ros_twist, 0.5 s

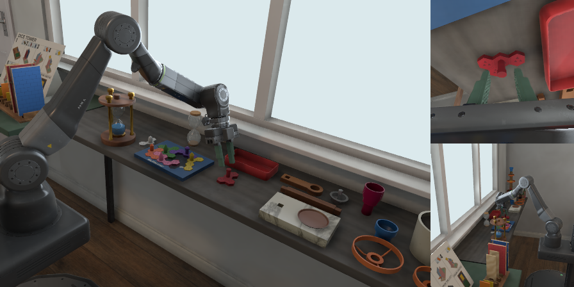R 562 -341 61, -11 -39 -91, 96 -27 0, 36. Base. Camera -320 -842 604, 77 48 -43, 57 -82 9

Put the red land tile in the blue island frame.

twist: {linear: {x: -0.009, y: -0.030, z: -0.059}, angular: {x: 0.00, y: 0.00, z: 0.00}}
gripper: {position: 0.036}
cmd_vel: {linear: {x: 0.000, y: 0.000}, angular: {z: 0.000}}
